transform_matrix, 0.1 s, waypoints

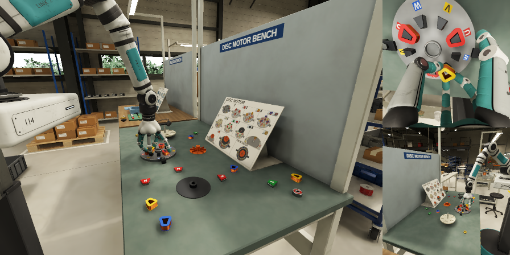R 390 346 52, -2 6 -100, -62 -78 -3, 31, tips 0 -23 145, 89 -29 145, 14 19 146, -14 18 146, -89 -29 145. Base. Camera 441 -465 389, 18 94 -28, 98 -19 -1
matrix: 0.783 -0.622 -0.020 0.390 -0.620 -0.782 0.060 0.346 -0.053 -0.035 -0.998 0.052; gripper: 0.031; thumb: 0.000 -0.023 0.145; index: 0.089 -0.029 0.145; middle: 0.014 0.019 0.146; ring: -0.014 0.018 0.146; little: -0.089 -0.029 0.145
base: 0.000 0.000 0.000

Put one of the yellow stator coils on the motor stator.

matrix: 0.784 -0.621 -0.002 0.391 -0.620 -0.782 0.061 0.347 -0.040 -0.047 -0.998 0.046; gripper: 0.016; thumb: 0.000 -0.013 0.140; middle: 0.009 0.009 0.141; ring: -0.010 0.010 0.142; little: -0.089 -0.029 0.146
